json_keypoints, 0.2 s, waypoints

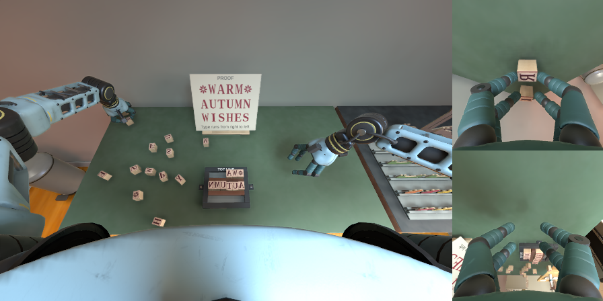R 343 -255 92, -2 39 -92, -100 -7 0, 38, tips 19 -27 131, 19 27 131, -19 28 131, -19 -28 131. L 622 485 42, 31 24 -92, -61 79 0, 27, tips 19 21 131, 19 -22 132, -19 -19 131, -19 19 131. Base. Head 0 60. Camera 120 0 586, 50 0 -87, 0 -100 0
{"right": {"points": [345.6, -301.5, 202.1, 371.8, -253.0, 91.6, 313.5, -256.9, 91.5], "thumb": [18.6, -27.3, 131.5], "index": [18.6, 27.3, 130.8], "middle": [-18.6, 27.7, 130.9], "ring": [-18.6, -27.7, 130.9]}, "left": {"points": [585.0, 456.0, 152.0, 608.1, 503.5, 41.8, 636.6, 466.5, 41.7], "thumb": [18.6, 20.8, 131.4], "index": [18.6, -22.1, 131.5], "middle": [-18.6, -19.2, 130.6], "ring": [-18.6, 19.4, 130.5]}, "base": [0.0, 0.0, 0.000], "head": [-0.001, 1.050]}

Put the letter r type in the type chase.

{"right": {"points": [345.6, -301.6, 202.0, 371.9, -253.0, 91.5, 313.4, -257.0, 91.4], "index": [18.6, 27.5, 130.7], "middle": [-18.6, 27.1, 131.2], "ring": [-18.6, -27.0, 131.2]}, "left": {"points": [585.2, 456.2, 152.5, 613.1, 497.3, 42.2, 631.9, 472.9, 42.1], "thumb": [18.6, 14.8, 129.4], "index": [18.6, -13.3, 128.5], "middle": [-18.6, -13.7, 129.0], "ring": [-18.6, 13.8, 128.5]}, "base": [0.0, -0.1, 0.000], "head": [0.001, 1.049]}
